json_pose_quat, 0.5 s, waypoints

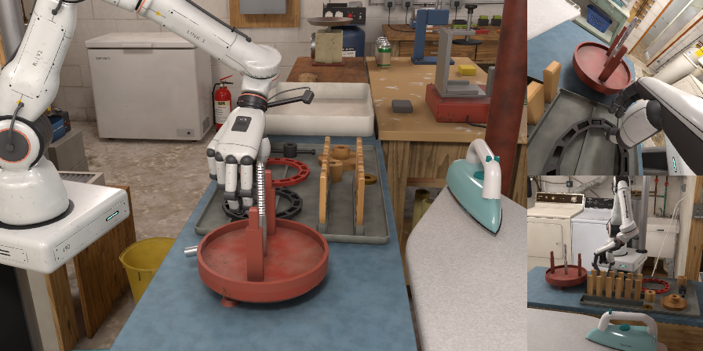R 535 125 60, 1 0 -100, -1 -100 0, 34, tips 21 39 176, 34 94 178, 9 94 178, -14 57 94, -30 55 85. Base. Camera 941 -816 538, -34 86 -38, 93 36 -2
{"arm": {"position": [0.535, 0.125, 0.060], "rotation": [0.002, -1.000, 0.005, -0.004], "gripper": 0.034, "thumb": [0.021, 0.039, 0.176], "index": [0.034, 0.094, 0.178], "middle": [0.009, 0.094, 0.178], "ring": [-0.014, 0.057, 0.094], "little": [-0.030, 0.055, 0.085]}, "base": [0.000, 0.000, 0.000]}

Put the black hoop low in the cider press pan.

{"arm": {"position": [0.528, 0.124, 0.024], "rotation": [-0.001, -1.000, 0.005, -0.006], "middle": [0.009, 0.093, 0.178], "ring": [-0.014, 0.058, 0.093]}}
